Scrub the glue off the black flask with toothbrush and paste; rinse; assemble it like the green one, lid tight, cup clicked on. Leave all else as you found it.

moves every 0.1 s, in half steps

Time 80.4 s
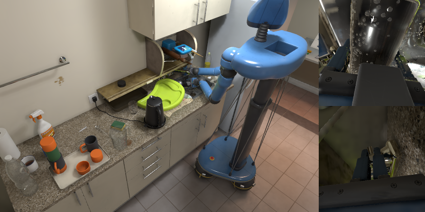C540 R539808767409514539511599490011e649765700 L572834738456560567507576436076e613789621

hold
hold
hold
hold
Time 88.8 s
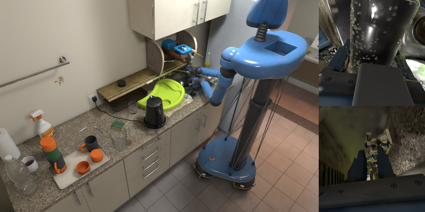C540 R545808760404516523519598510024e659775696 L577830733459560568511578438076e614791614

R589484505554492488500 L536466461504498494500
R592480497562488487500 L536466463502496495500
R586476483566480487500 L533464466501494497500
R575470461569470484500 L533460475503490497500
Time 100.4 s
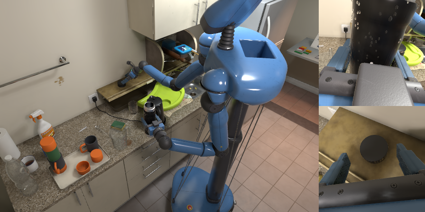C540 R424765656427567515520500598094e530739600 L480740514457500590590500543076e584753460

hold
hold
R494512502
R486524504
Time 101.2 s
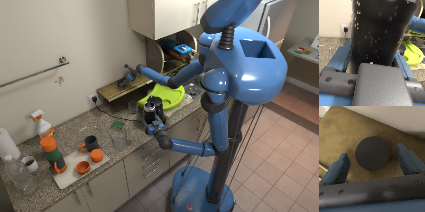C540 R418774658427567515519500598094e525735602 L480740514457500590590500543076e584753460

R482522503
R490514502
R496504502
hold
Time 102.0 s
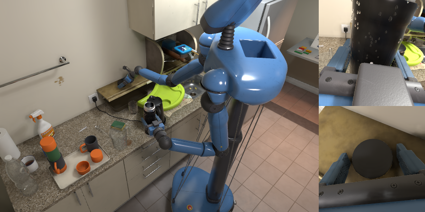C540 R415778658427567515520500598093e522733603 L480740514457500590590500543076e584753460

hold
R501502502500500500460
R500502500500500500490
R500502500500500500490
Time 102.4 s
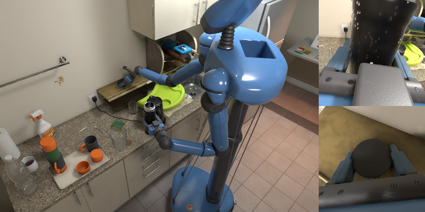C540 R415778658427567515520500598068e522733603 L480740514457500590590500543076e584753460

R500502500500500500490
hold
hold
hold
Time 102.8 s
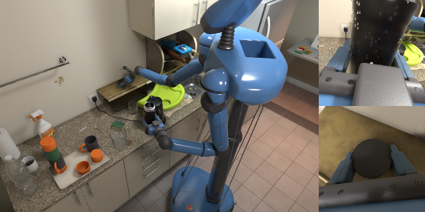C540 R415778658427567515520500598068e522733603 L480740514457500590590500543076e584753460

hold
hold
R500490500
R502478499
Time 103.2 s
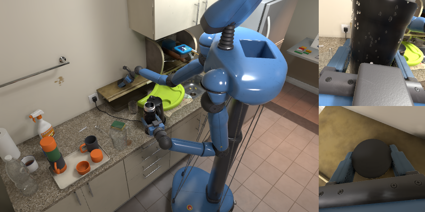C540 R415777658427567515520500598068e523733603 L480740514457500590590500543076e584753460

R506456498 L498502496499500503500
R512438493500498500500 L497510493498502505500
R521436472500490500500 L488526483497508512500
R527446445499482503500 L480540474494512518500
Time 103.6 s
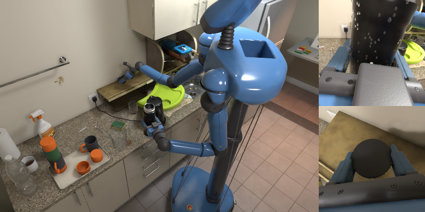C540 R417766656427567513517500598068e525735601 L478743512460499592591505540076e581754461

R528462414499474507500 L470554469489518520500
R529474390499464509500 L462564468484522520500
R530480376502460510500 L458568472478524520500
R530480372503458512500 L456570478474522520500
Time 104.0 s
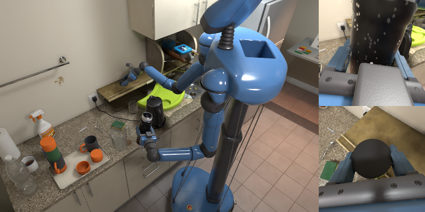C540 R424759634422563495494499600068e534744593 L471757506475505597594524524076e565756461

R531478369501458513500 L454568483474520522500
R532476371501458513500 L452566490476518525500
R533476373502456514500 L452562499479518522500
R533476373502456514500 L452558505483516516500
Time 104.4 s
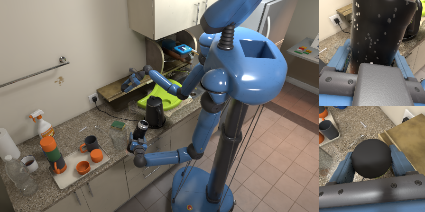C540 R431754605422555472463495593068e542749585 L460772503487518598591542504076e546755458

R533476373500458515500 L459542507488514512500
R533478373500458515500 L474526505490510507500
R536478371500458515500 L488512503
R539478372499460518500
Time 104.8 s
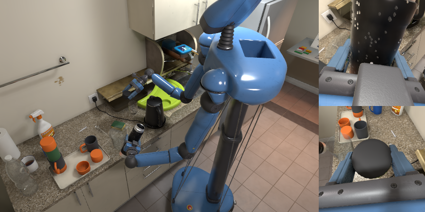C540 R438749578428548449438489577068e548752578 L453779504494525597588547494076e536753458

R540478374499460518500 L502496499501500502500
R540480374500462520500
R540480374498466520500 L502498499
R538480375499468522500
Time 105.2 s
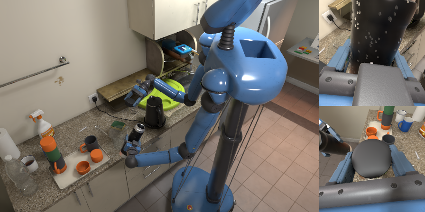C540 R447745550439538431421479558068e554754572 L453779504494524597588548494076e536753457

R537482382499472522500
R536482391496476521500
R530484418496482517500
R520490446498488512500
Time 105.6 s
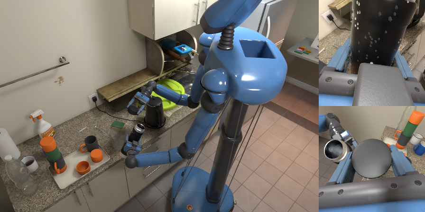C540 R454741527447529420416467543068e559755569 L453779504494524597588548494076e536753458

R511496474
R503498492499498503500
hold
hold
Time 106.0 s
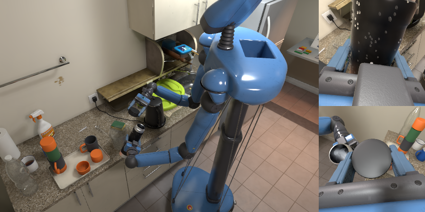C540 R455741524449527418416464541068e559755568 L453779504494524597588548494076e536753458

R501500502
hold
R505500496
R510502487502502499500
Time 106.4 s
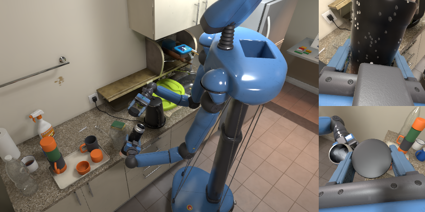C540 R455741524449527418416464541068e560755568 L453779504494524597588548494076e536753458

R519504474506504499500
R529506461511506500500
R537508454513506499500
R539510449513506499500
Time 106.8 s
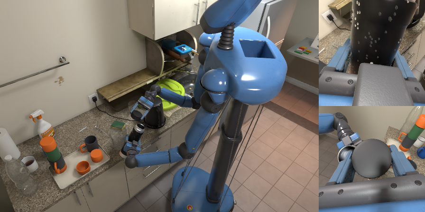C540 R461743516446533423417462542068e566756567 L453779504494524597588548494076e536753458

R539510449513506499500
R536512452513506499500 L500498500
R528514458513506499500
R516514467511506500500
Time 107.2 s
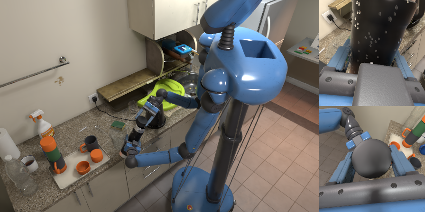C540 R468745505442541429419459542068e571756567 L453779504494524597588548494076e536753457

R507516480509506501500
R500514489506504499500
R498508496504502498500
hold
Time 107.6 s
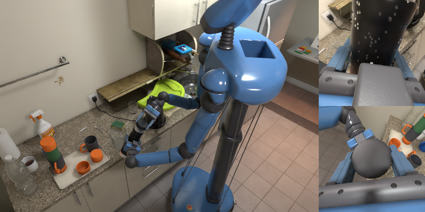C540 R469748502440544433421457543068e571756567 L453779504494524597588548494076e536753457

R500500500
hold
hold
hold
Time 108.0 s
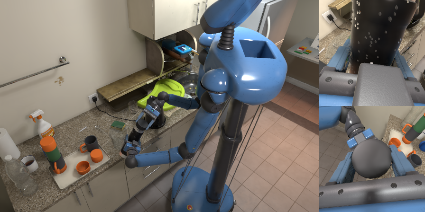C540 R468748502440545433421457543068e571756567 L453779504494524597588548494076e536753458

hold
R503498501
hold
hold
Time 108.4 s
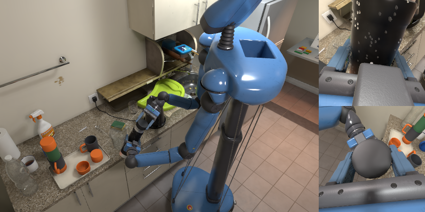C540 R469748502440544433421457543068e571756567 L453779504494524597588548494076e536753458

hold
R502502499
R498506501
R497508503
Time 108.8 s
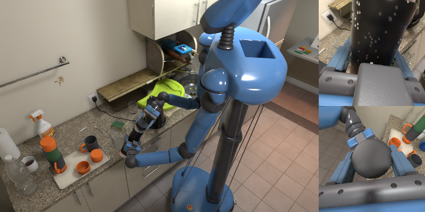C540 R468749502440545433420457543068e571756567 L453779504494524597588548494076e536753458

R499506507
R499504509
R499504507
R497506503498498501500
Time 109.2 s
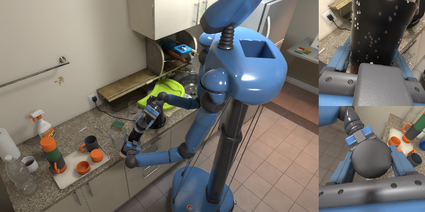C540 R468750504440544433420457543068e572756568 L453779504494525597588548494076e536753457

R496508500494496501500
R496506500489494500500
R497504499483492501500
R497506499481490502500
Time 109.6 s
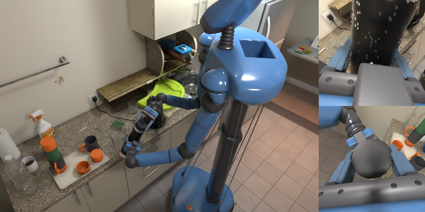C540 R467752503443538427419460542068e572756568 L453779504494524597588548494076e536753458

R497506499482490503500
R497504499484492503500
R499504498487494501500
R497506497
